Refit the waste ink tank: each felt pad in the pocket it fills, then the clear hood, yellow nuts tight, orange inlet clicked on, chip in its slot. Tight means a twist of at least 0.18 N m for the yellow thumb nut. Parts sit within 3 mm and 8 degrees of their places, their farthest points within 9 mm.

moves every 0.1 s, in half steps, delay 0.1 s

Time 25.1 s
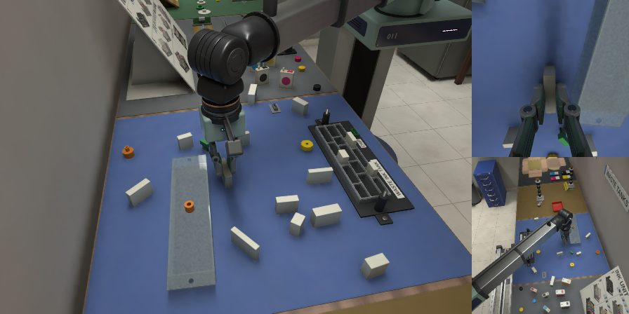C541 R496607366500600500404500472013e512551385

R500502500500500500496
hold
hold
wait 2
R500478500
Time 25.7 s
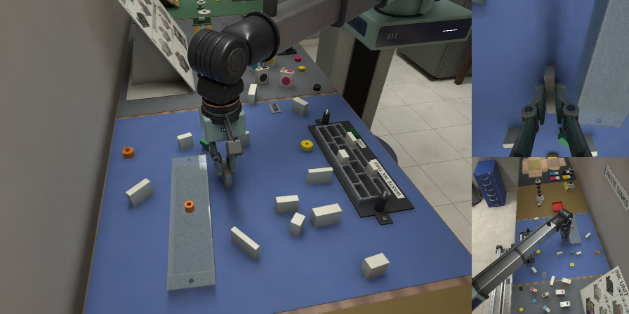C541 R496607366500600500404500472011e512551385

R504450502
R529416515500502500500
R561400532500504500500
R602416555500506500500
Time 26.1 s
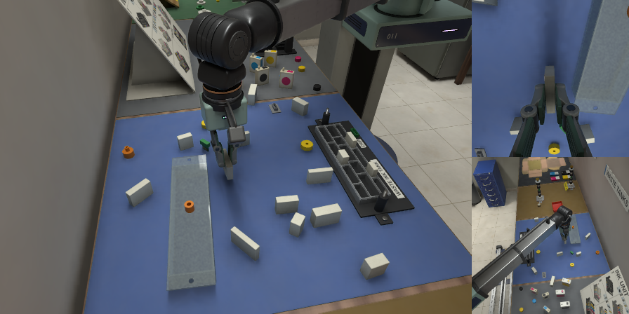C541 R498599367500600500404500472011e513546386

R630446570500508500500
R650476580502508499500
R656490582502508499500
R658498584502508499500
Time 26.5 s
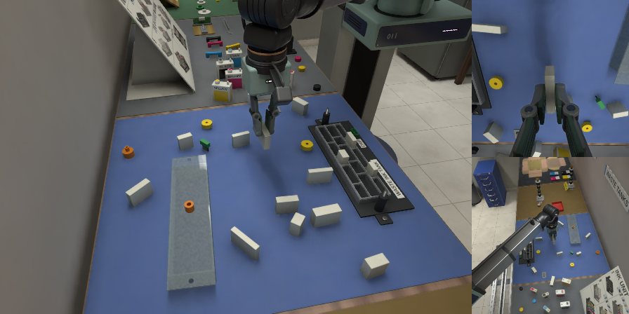C541 R518591378500600500403500476011e530537396

R656502582500508500500
R643508575
R624514565500506500500
R588524548
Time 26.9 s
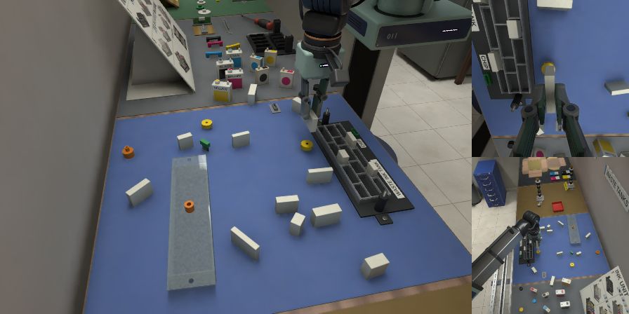C541 R542591391499600500402499480011e554537410

R557530530
R529526515500502497500
hold
hold
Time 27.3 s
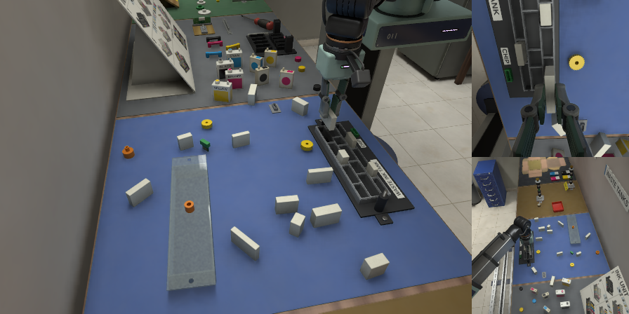C541 R551595396500600500402500482011e565541416

hold
hold
R501512502
R501522502
R501532502
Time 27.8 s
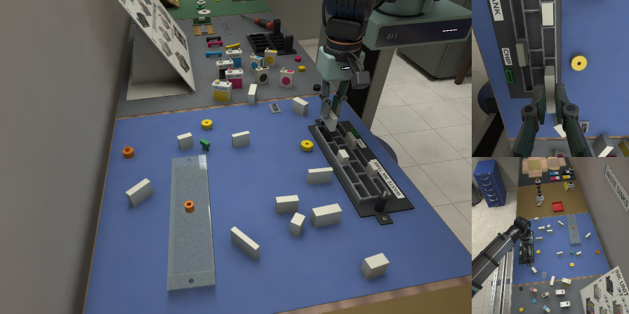C541 R552596396500600500402500482011e565542417

R500536500
R500536500
R500534500
R500530500
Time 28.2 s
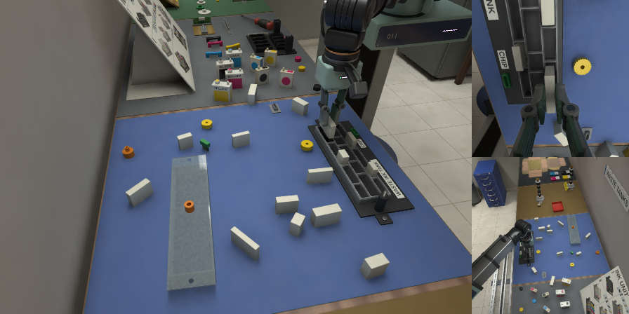C541 R552601396500600500402500482011e565546417

R500526500
R500522500
R500520500
hold
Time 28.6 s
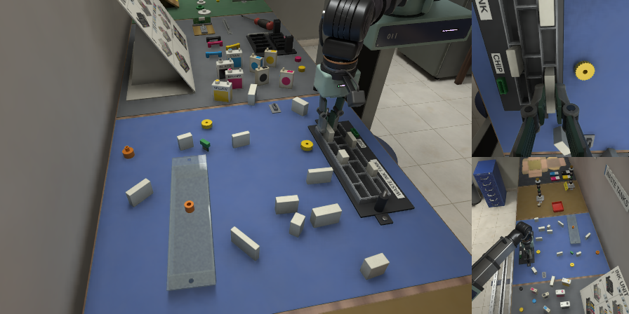C541 R552605396500600500402500482011e565550417

hold
R501506502
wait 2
R501504502500500500511
hold
R501502502
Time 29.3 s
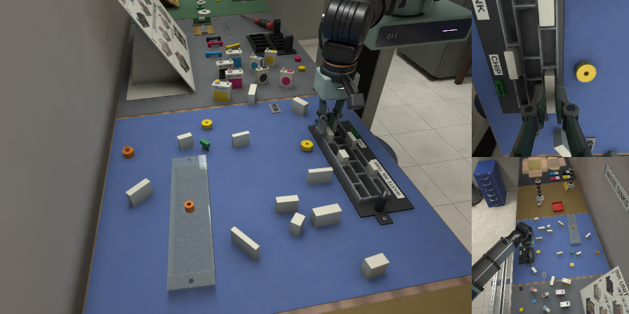C541 R552606396500600500402500482011e565551417

R500496500
R494474500500502500500
R486452499500510500504
R459442498500536500500
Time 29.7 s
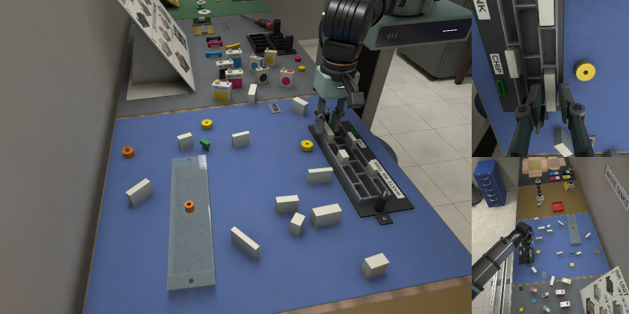C541 R552605396500600500402500483025e565550417

R431444496500564500500
R404458495500586500500
R387476494500596500500
R379488493500600500500
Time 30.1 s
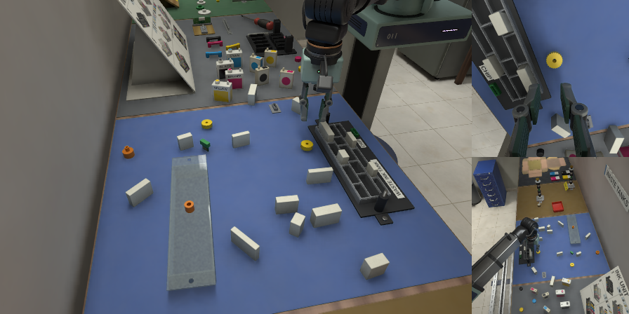C541 R541596395500600500401500516026e557543416

R376496493500600500500
R377498494501600502500
R380500494501598502500
R388502495501592502500
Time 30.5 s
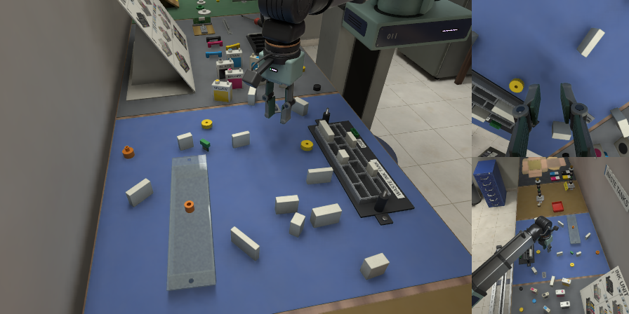C541 R521595394500600500425500566026e539541414

R401506495500582500500
R425510495500564500500
R451512497500546500500
R473510499
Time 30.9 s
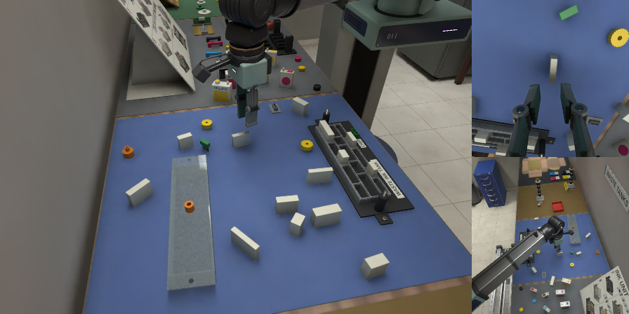C541 R506596393500600500459500591026e524542411

hold
hold
hold
hold
R499520498
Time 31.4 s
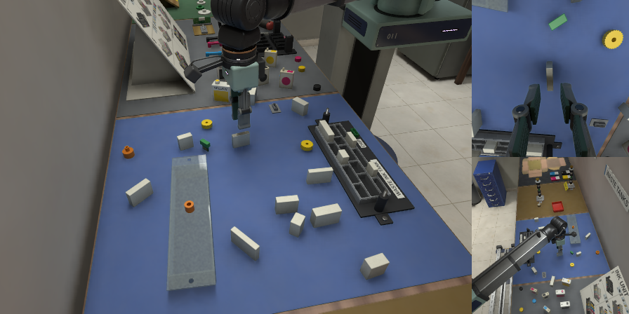C541 R504597393500600500466500594026e521543411

R499538498
R499550498
R500550500
R500540500
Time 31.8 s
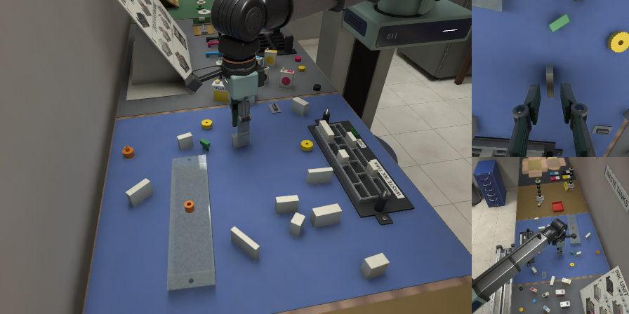C541 R504602393500600500466500594026e521547411

R500530500500502500481
R500518500
hold
hold
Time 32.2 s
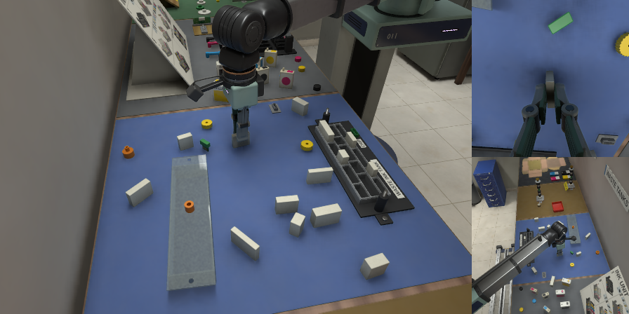C541 R504607393500600500467500594009e521551411

hold
R500506500500500500497
hold
hold
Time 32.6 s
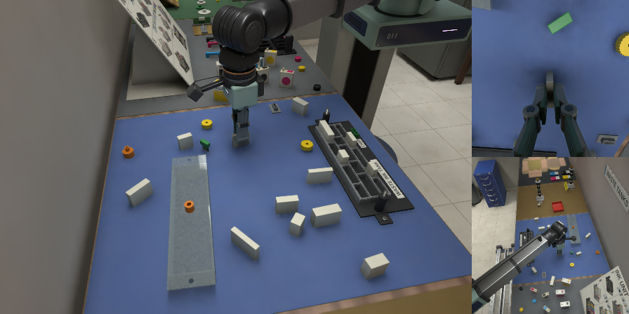C541 R504607393500600500467500594007e521551411

R500480500
R505454496500496500500
R528418484498480501500
R557398468498460501500
R595416445500440500500
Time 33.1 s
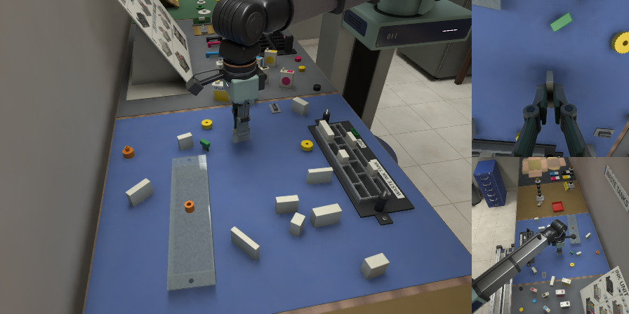C541 R505602393500600500464500593007e522546411

R624444429500424500500
R643474418500416500500
R650490414500412500500
R653498412500410500500
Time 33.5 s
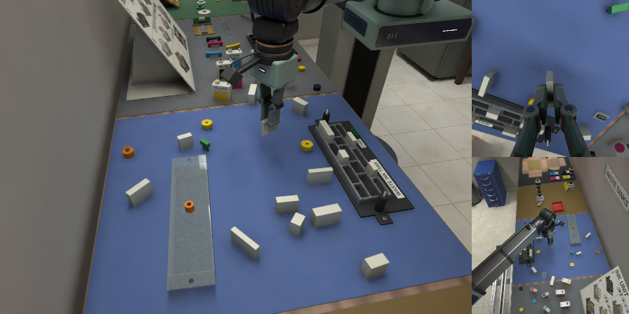C541 R522591383500600500433500574007e537537402

R653500412500410500500
R653500412500410500500
R652502413502412499500
R637508420502418499500
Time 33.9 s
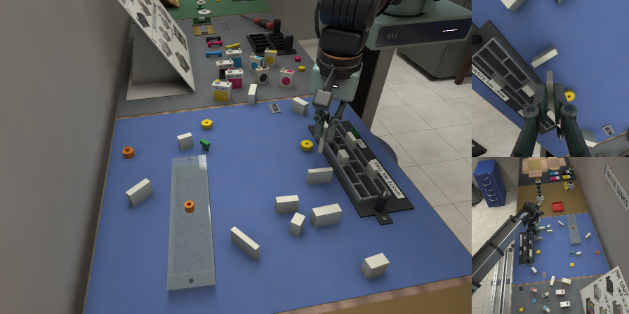C541 R546590369499600500406499533007e558537390

R619516430500428497500
R585524452499444498500
R555530469499460498500
R528524484
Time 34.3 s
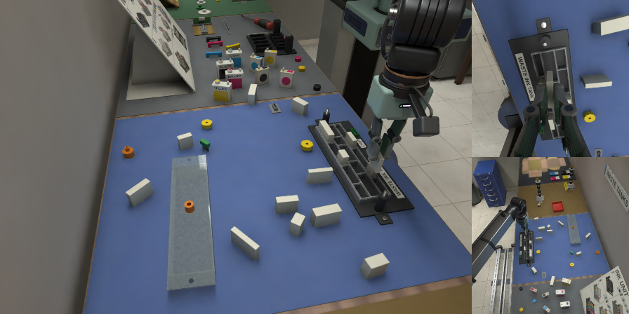C541 R566592357500600501400500492007e575538380

hold
hold
hold
hold
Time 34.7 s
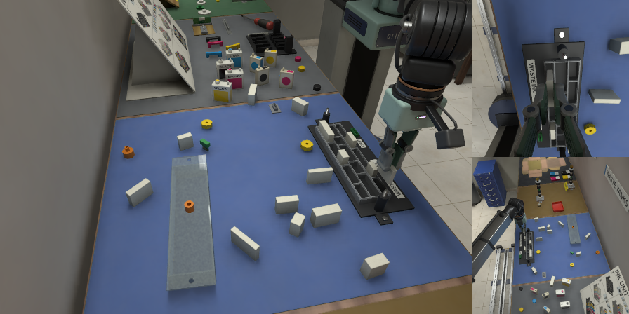C541 R569595355500600500402500483007e578541378

R500510500
R500520500
R500530500
R500534500
R501534502
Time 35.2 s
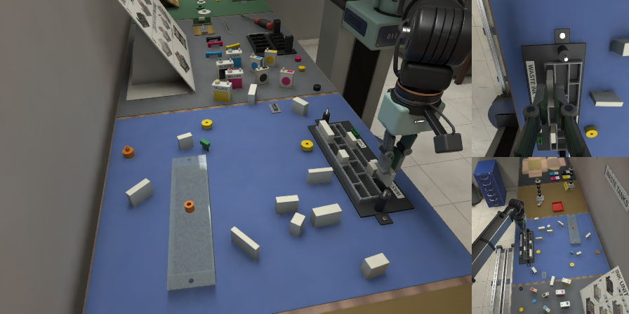C541 R569598355500600500402500483007e578543378

R501532502
R500530500
R500528500
R500524500
